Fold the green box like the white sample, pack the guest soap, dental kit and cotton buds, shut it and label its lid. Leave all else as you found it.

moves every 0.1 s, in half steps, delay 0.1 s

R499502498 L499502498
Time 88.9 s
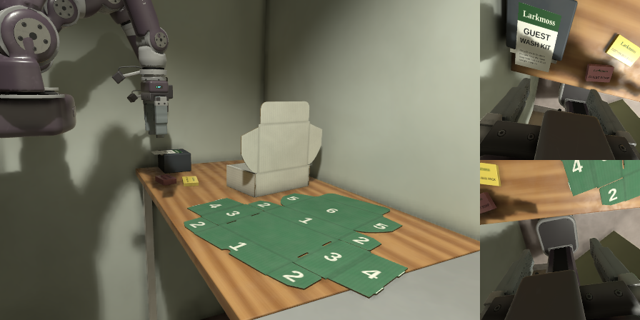C512 R444530475500600499549500413094e422412447 L422543565500600500549500413094e393429538

B500497501
B501488503
B503476506
B505464508
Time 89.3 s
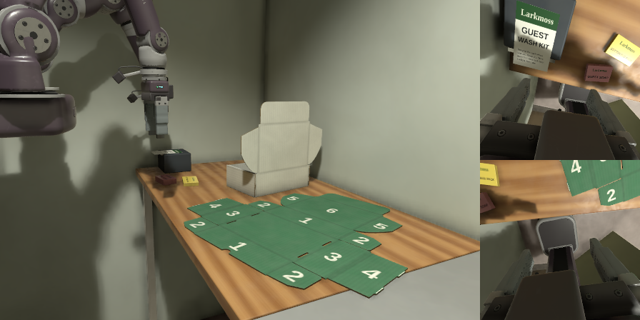C512 R445530473500600499549499413094e423412445 L422543564500600500549500413094e394429537

B506454510
B506446512
B507440514
L499500498 B508436515
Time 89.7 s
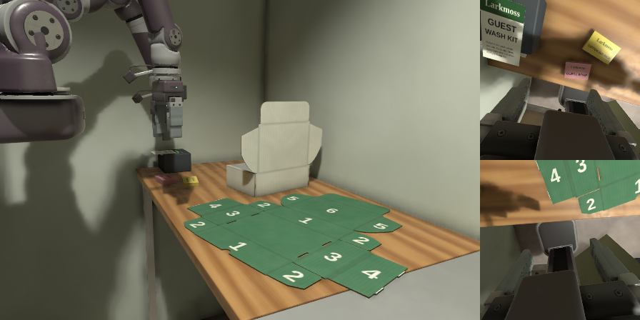C512 R457530459500600499552500415094e434412432 L431543549500600500552500415094e403429523

B509434516
B509435516
B508438515
B507443513
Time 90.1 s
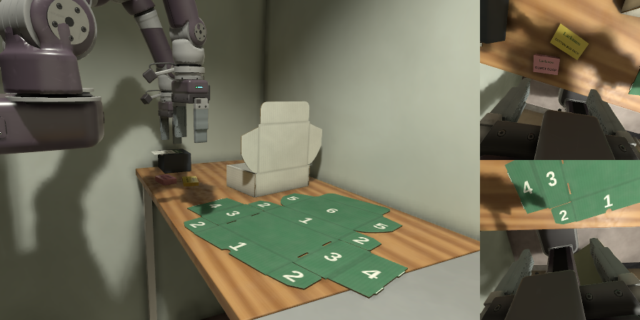C512 R474530441499600499556500417094e452412414 L444543530500600500556500417094e416429503

B506451511
B504460509
B503470507
B502482505
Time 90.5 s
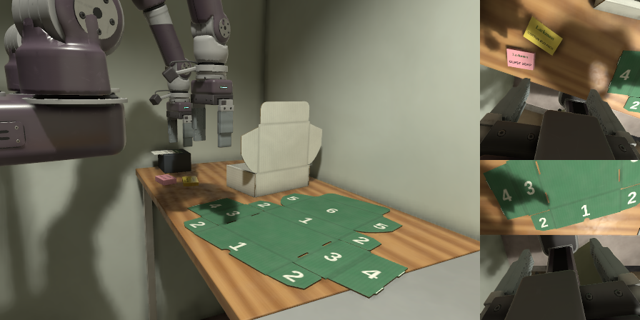C512 R486530428499600500559500419094e466412399 L454543516500600501559501419094e427429487

hold
hold
B500500500
B500498500
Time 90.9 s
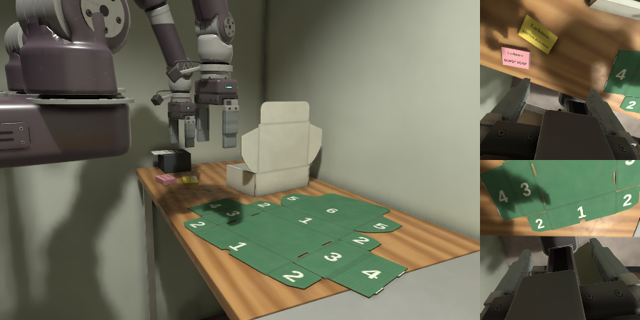C512 R487530427500600499559500419094e469412397 L454543515500600500559500419094e429429484

B501496501
B501495501
B501494501
B500494501
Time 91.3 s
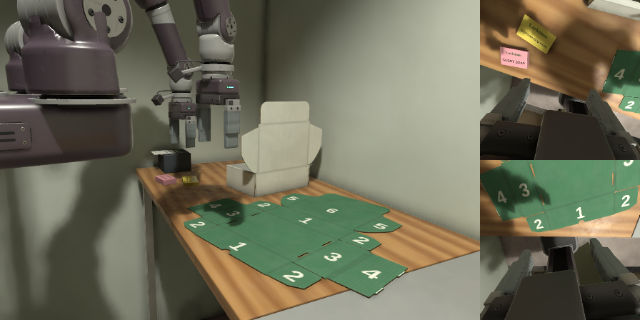C512 R489530426500600499559500420094e470412396 L455543513500600500559500419094e430429483

B501493502
B501492502
B501492502
B501492502
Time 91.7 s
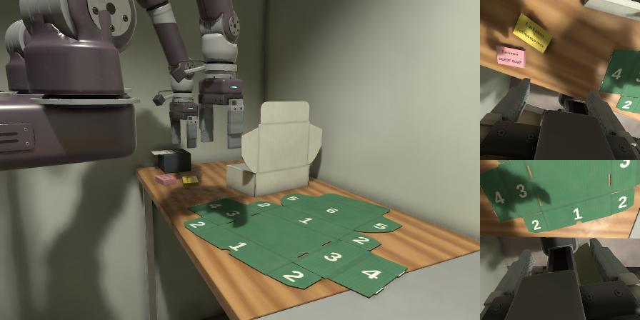C512 R491530424500600499560500420094e472412394 L457543511500600500560500420094e432429481

B501491502
B501490502
B501489502
B501489503
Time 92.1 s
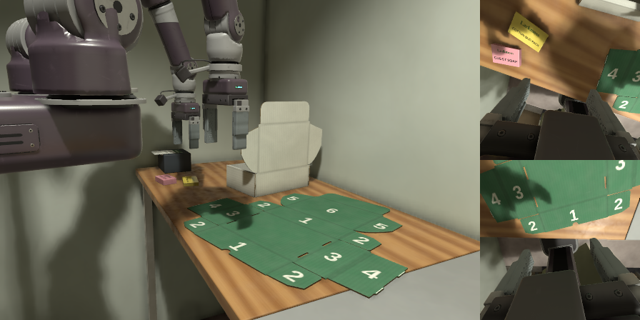C512 R493530422500600499560500420094e474412392 L459543509500600500560500420094e434429478

B501489503
B501490503
B501489502
B502489502
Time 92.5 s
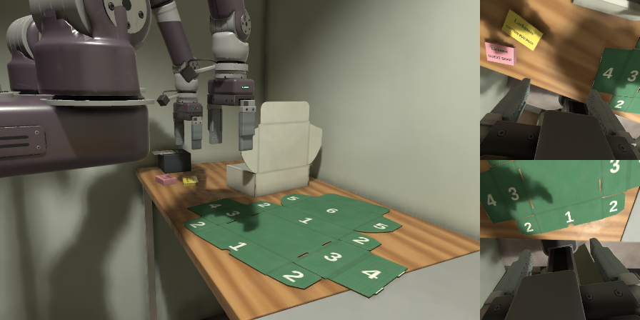C512 R496530419500600499561500421094e478412389 L461543506500600500561500421094e436429475

B502489503
B501490503
B501490502
B501490502
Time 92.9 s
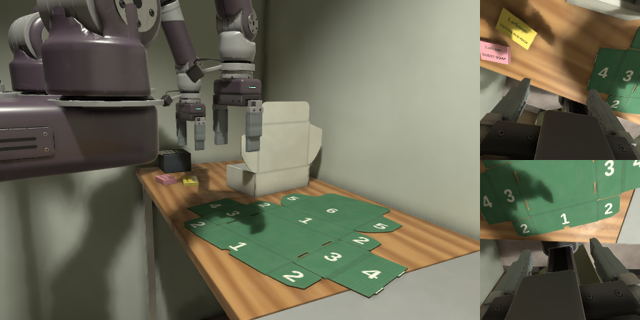C512 R499530416500600499562500421094e481412386 L463543503500600500561500421094e439429472

B501490502
B501491502
B501492502
B501492502
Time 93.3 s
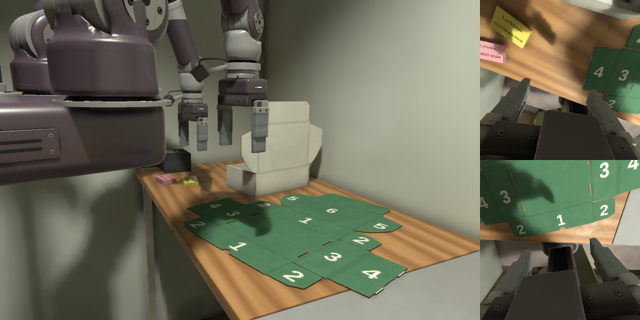C512 R502530414500600499562500422094e484412383 L466543500500600500562500421094e441429469

B501493502
B501493502
B501494501
B500495501
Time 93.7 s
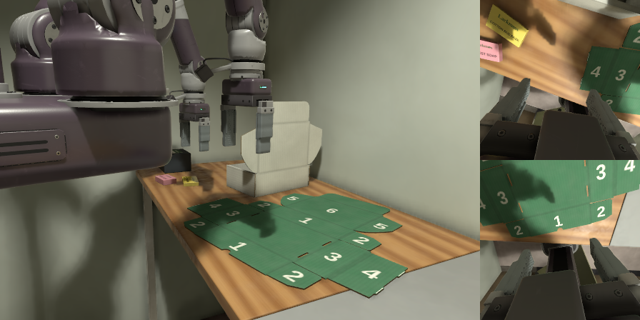C512 R504530412500600499562500422094e486412381 L467543498500600500562500422094e443429467

B500497501
B500497501
hold
hold
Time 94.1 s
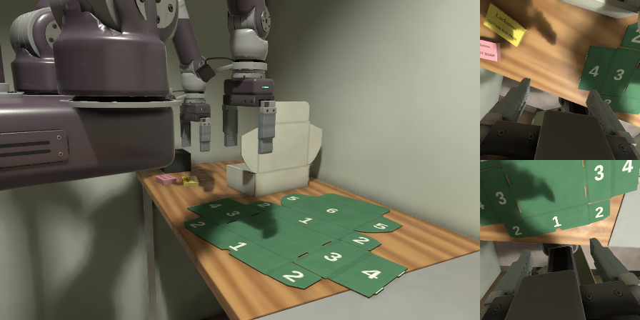C512 R504530411500600499563500422094e487412380 L468543497500600500563500422094e444429466

hold
hold
hold
hold
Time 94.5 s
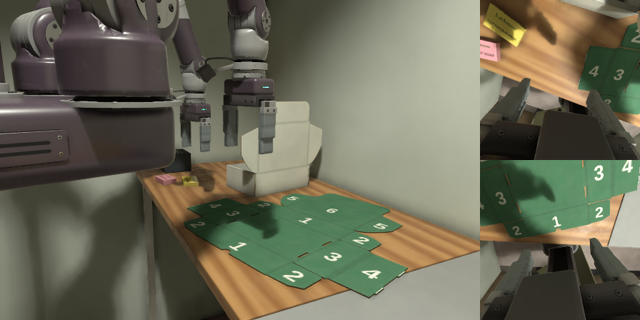C512 R505530411500600499563500422094e487412380 L468543497500600500563500422094e444429466

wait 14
B499499499
B498497497
B497495495
B496493493
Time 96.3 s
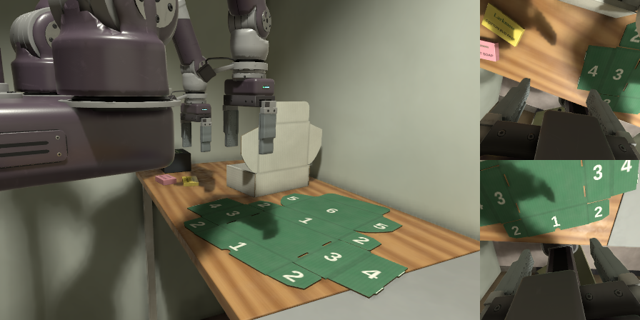C512 R505530410500600499562500422094e487412379 L468543496500600500562500422094e444429465

B496492492
B501501500
B503504502
B503504505
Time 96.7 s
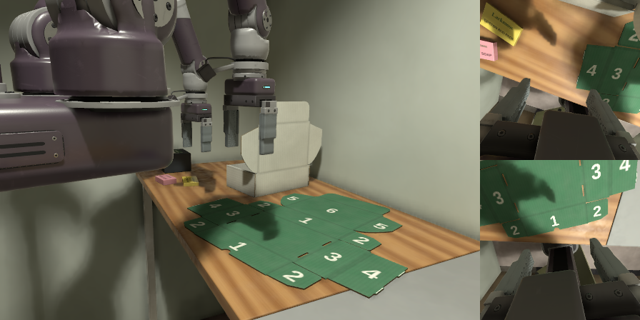C512 R505530410500600499562500422094e487412378 L468543496500600500562500422094e445429464

hold
hold
hold
hold
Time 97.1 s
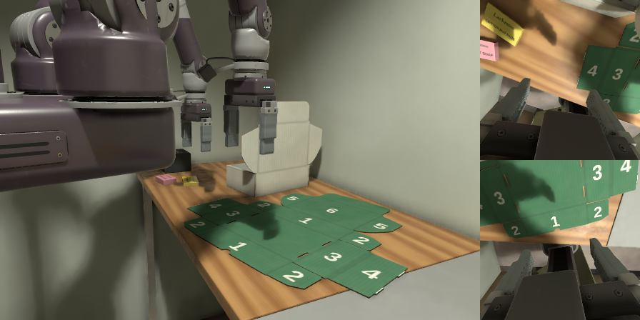C512 R505530410500600499562500422094e487412379 L468543496500600500562500422094e444429465

hold
hold
hold
hold
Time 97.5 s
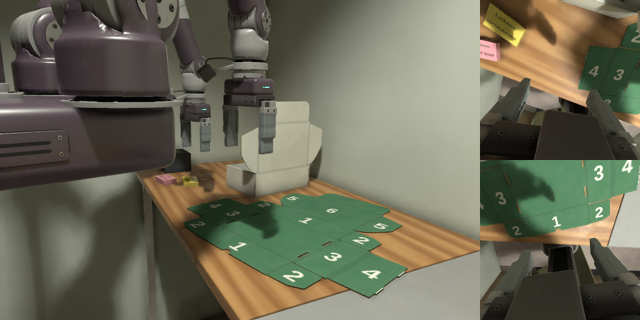C512 R505530411500600499563500422094e487412380 L468543497500600500563500422094e444429466

hold
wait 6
B501501501
B502503504
B503505505
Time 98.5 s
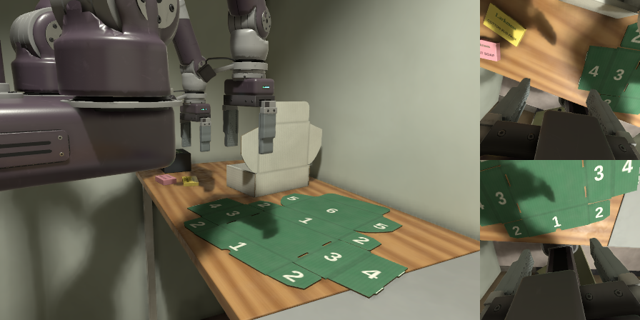C512 R505530411500600499563500422094e487412380 L468543497500600500563500422094e444429466

B502505504
B498499499
B489497497
B478498497
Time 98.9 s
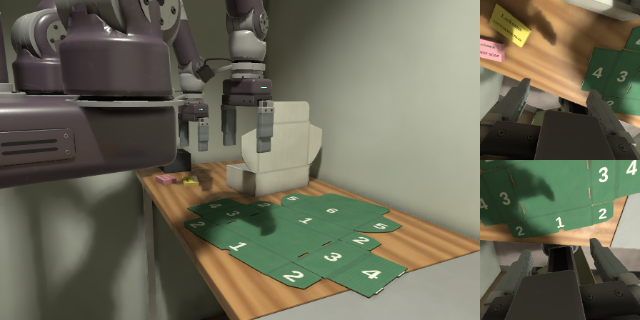C512 R504530414500600499563499423094e487412382 L466543500500600500563500423094e443429467

B471500497
B474500497
hold
hold
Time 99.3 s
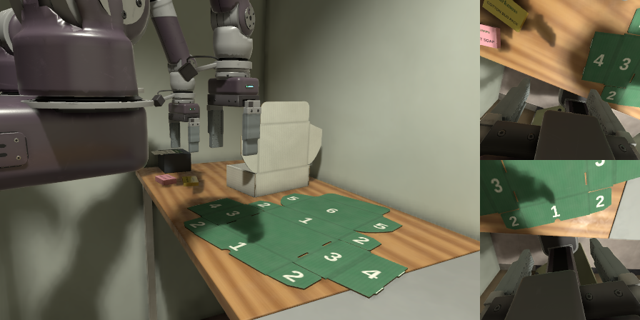C512 R496529405500600500563500422094e479412375 L459542491500600501563500422094e436429460

hold
hold
hold
hold
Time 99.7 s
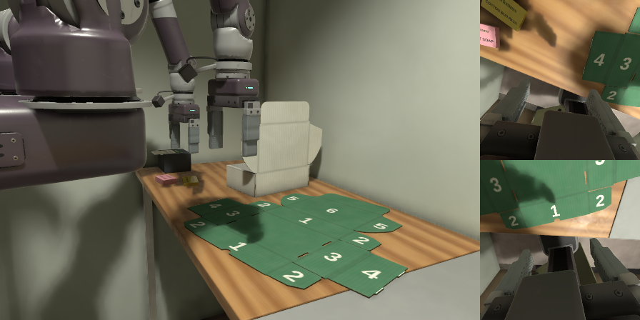C512 R497530406499600499563500422094e479412375 L460543492500600500563500422094e436429460

hold
hold
hold
hold
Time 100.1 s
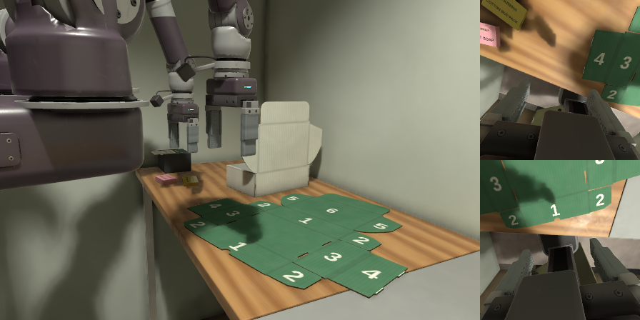C512 R496530406500600499563500422094e479412374 L460543492500600500563500422094e436429460

hold
hold
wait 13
R499504498 L499502498
R499514498e500512500 L499514498e500512500
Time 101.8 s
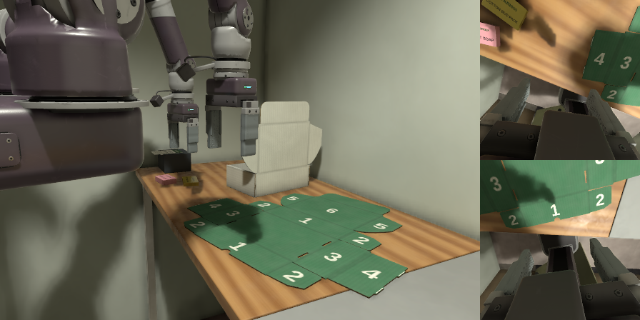C512 R496530406500600499563500422094e479412374 L459543491500600500563500422094e436429460

R499530498e499528498 L499530498e500528500
R500542500e499540498 L499542498e500540500
R500542500e499542498 L500542500e499542498
R499536498e498534496 L500536500e499536498
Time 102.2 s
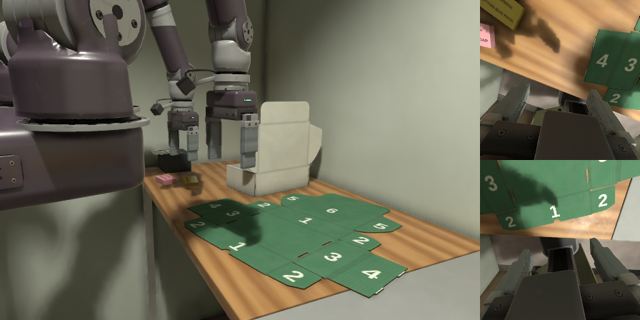C512 R496536406500600499563500422094e479418375 L459550491500600500563500422094e436434460

R499522498e499520498 L499520498e499520498
hold
hold
hold
